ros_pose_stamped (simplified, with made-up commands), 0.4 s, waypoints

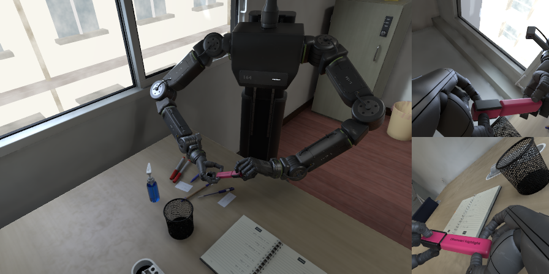R 489 -90 84, 10 98 -14, 96 -13 -23, 10, tips 13 23 90, 15 54 91, 5 38 52, -9 36 47, -18 35 43. L 512 -34 125, 40 -77 -50, -14 49 -86, 4, tips 14 -27 91, 16 -50 92, 6 -38 53, -9 -36 47, -18 -35 43. Camera 1175 62 774, -77 -23 -59, -26 96 -4
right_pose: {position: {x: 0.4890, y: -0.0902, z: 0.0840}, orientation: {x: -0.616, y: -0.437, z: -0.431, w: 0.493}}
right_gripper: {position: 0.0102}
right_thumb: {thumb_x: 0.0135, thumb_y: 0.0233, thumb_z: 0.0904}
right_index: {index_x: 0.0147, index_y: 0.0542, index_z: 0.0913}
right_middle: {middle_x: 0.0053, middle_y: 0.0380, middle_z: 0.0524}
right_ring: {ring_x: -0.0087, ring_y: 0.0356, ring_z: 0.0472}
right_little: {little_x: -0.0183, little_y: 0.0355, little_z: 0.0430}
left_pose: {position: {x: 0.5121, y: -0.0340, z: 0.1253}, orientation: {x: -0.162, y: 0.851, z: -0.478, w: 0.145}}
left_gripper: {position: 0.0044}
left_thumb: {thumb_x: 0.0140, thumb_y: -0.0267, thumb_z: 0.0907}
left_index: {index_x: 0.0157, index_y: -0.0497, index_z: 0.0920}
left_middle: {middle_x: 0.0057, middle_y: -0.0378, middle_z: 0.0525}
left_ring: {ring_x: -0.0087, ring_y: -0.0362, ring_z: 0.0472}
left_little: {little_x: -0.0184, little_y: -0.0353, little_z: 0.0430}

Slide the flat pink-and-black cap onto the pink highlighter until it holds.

right_pose: {position: {x: 0.4921, y: -0.0806, z: 0.0894}, orientation: {x: -0.616, y: -0.435, z: -0.433, w: 0.494}}
right_gripper: {position: 0.0000}
right_thumb: {thumb_x: 0.0150, thumb_y: 0.0394, thumb_z: 0.0823}
right_index: {index_x: 0.0176, index_y: 0.0382, index_z: 0.0821}
right_middle: {middle_x: 0.0053, middle_y: 0.0380, middle_z: 0.0523}
right_ring: {ring_x: -0.0089, ring_y: 0.0358, ring_z: 0.0469}
right_little: {little_x: -0.0180, little_y: 0.0355, little_z: 0.0430}
left_pose: {position: {x: 0.5093, y: -0.0439, z: 0.1199}, orientation: {x: -0.163, y: 0.851, z: -0.477, w: 0.145}}
left_gripper: {position: 0.0000}
left_thumb: {thumb_x: 0.0166, thumb_y: -0.0457, thumb_z: 0.0804}
left_index: {index_x: 0.0191, index_y: -0.0308, index_z: 0.0780}
left_middle: {middle_x: 0.0057, middle_y: -0.0373, middle_z: 0.0532}
left_ring: {ring_x: -0.0088, ring_y: -0.0364, ring_z: 0.0470}
left_little: {little_x: -0.0181, little_y: -0.0353, little_z: 0.0431}
